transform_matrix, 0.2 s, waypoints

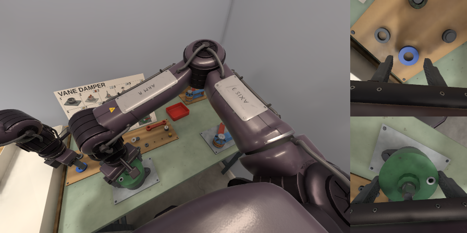R 350 57 92, 0 0 -100, -52 85 0, 103. L 503 272 44, 0 -1 -100, -70 -72 1, 57. Base. Camera 129 -32 570, 62 -30 -72, -44 -90 0
right matrix: -0.853 -0.522 0.000 0.350 -0.522 0.853 -0.002 0.057 0.001 -0.002 -1.000 0.092; gripper: 0.103
left matrix: 0.716 -0.699 -0.002 0.503 -0.699 -0.716 -0.005 0.272 0.002 0.005 -1.000 0.044; gripper: 0.057
base: 0.000 0.000 0.000

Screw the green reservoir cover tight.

right matrix: -0.859 -0.511 -0.001 0.350 -0.511 0.859 -0.003 0.057 0.002 -0.003 -1.000 0.092; gripper: 0.110
left matrix: 0.716 -0.698 -0.002 0.503 -0.698 -0.716 -0.005 0.272 0.002 0.005 -1.000 0.044
